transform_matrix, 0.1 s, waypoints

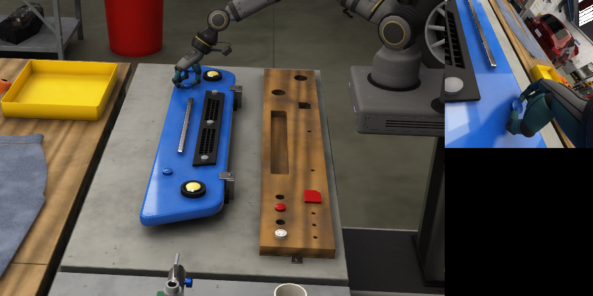R 652 -10 30, 1 0 -100, 87 49 1, 11, tips 15 22 90, 15 55 92, 5 38 53. Base. Camera 453 1943 969, 4 -86 -50, -100 -6 2
matrix: -0.493 0.870 0.005 0.652 0.870 0.493 0.004 -0.010 0.000 0.006 -1.000 0.030; gripper: 0.011; thumb: 0.015 0.022 0.090; index: 0.015 0.055 0.092; middle: 0.005 0.038 0.053
base: 0.000 0.000 0.000

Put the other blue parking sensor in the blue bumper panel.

matrix: -0.492 0.871 0.005 0.652 0.871 0.492 0.002 -0.010 -0.001 0.005 -1.000 0.030; gripper: 0.000; thumb: 0.015 0.026 0.089; index: 0.015 0.050 0.090; middle: 0.005 0.037 0.054
base: 0.000 -0.001 0.000
